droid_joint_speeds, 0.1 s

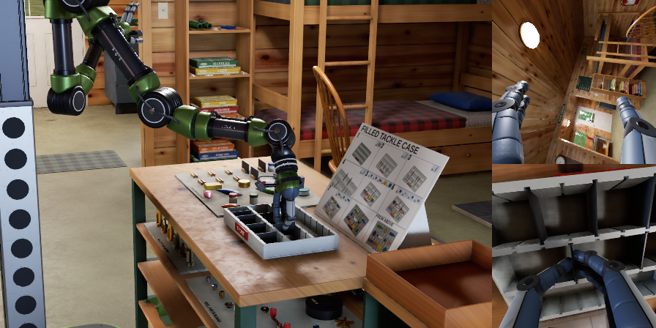R joints 38 30 58 -29 -69 -120, 522 -608 44, -1 11 -99, 3 99 11, 0, tips 0 -8 144, 12 6 146, -12 7 146. L joints 48 -6 143 0 -70 0, 411 586 478, 64 71 29, 19 22 -96, 126, tips 0 75 145, 12 -74 147, -12 -74 147. Torso joints 732. Base. Camera -250 -2331 718, 35 90 -26, 93 -36 1

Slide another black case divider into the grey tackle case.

[0.00, 0.02, -0.10, -0.01, 0.06, 0.04, 1.00, 0.000, 0.000, 0.000, 0.000, 0.000, 0.000, 0.000, 0.000, 0.000, 0.00, 0.00, 0.00, 0.00, 0.00, 0.00, 0.00, 0.000, 0.000, 0.000, 0.000, 0.000, 0.000, 0.000, 0.000, 0.000, 0.000, 0.000, 0.000, 0.00]
